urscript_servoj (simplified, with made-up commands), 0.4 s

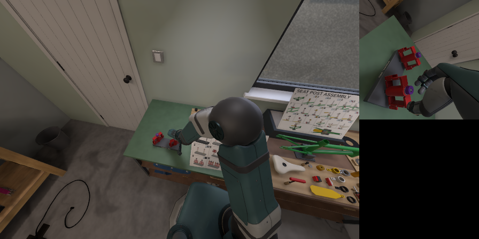R joints -53 31 128 -21 -36, 366 393 148, 38 -8 -92, 15 99 -2, 34, tips 15 24 125, 24 79 127, 6 66 124. Torso joints 713. Base. Head 25 52. Camera 8 204 858, 56 26 -79, 42 -91 0
servoj([-0.9248, 0.5493, 2.2268, -0.3595, -0.6334])
rq_move(166)
set_thumb([0.015, 0.024, 0.125])
set_index([0.024, 0.079, 0.127])
set_middle([0.006, 0.066, 0.124])
set_torso([0.713])
set_base([0.000, 0.000, 0.0000])
set_head([0.4356, 0.9078])

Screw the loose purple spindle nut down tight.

servoj([-0.9398, 0.6025, 2.1922, -0.3787, -0.5592])
rq_move(174)
set_index([0.024, 0.070, 0.126])
set_middle([0.006, 0.069, 0.125])
set_base([0.000, 0.000, 0.0004])
